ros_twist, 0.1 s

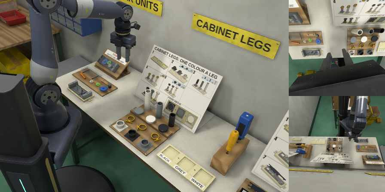R 336 -275 278, -1 0 -100, -39 -92 1, 36. Base. Camera -692 -472 877, 78 7 -62, 12 -99 4

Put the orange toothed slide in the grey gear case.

twist: {linear: {x: 0.077, y: 0.099, z: -0.070}, angular: {x: -0.05, y: -0.05, z: -0.77}}
gripper: {position: 0.020}
cmd_vel: {linear: {x: 0.000, y: 0.000}, angular: {z: 0.00}}
